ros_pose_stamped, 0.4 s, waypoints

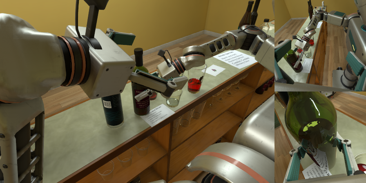R 538 148 124, 41 76 -50, 88 -47 0, 72. L 287 270 403, 17 -93 -34, -95 -6 -30, 144. Camera 28 495 568, 67 -45 -59, -59 -81 -5
right_pose: {position: {x: 0.5383, y: 0.1481, z: 0.1244}, orientation: {x: -0.744, y: -0.443, z: -0.429, w: 0.258}}
right_gripper: {position: 0.0717}
left_pose: {position: {x: 0.2871, y: 0.2702, z: 0.4030}, orientation: {x: 0.536, y: -0.619, z: 0.494, w: 0.293}}
left_gripper: {position: 0.1440}

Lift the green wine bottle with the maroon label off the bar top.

right_pose: {position: {x: 0.5374, y: 0.1472, z: 0.1775}, orientation: {x: -0.742, y: -0.445, z: -0.431, w: 0.257}}
right_gripper: {position: 0.0619}
left_pose: {position: {x: 0.2858, y: 0.2701, z: 0.4032}, orientation: {x: 0.535, y: -0.619, z: 0.494, w: 0.293}}
